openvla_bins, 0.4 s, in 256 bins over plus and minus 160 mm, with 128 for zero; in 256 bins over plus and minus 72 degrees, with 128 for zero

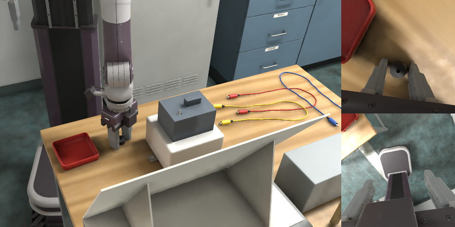R -441 -228 983, -7 76 65, -99 0 -10, 94. L -139 72 1089, -6 77 64, 58 -50 65, 40. Camera 777, 7 -76 -64

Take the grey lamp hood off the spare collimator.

128 128 128 128 128 128 255 130 110 113 128 133 132 108
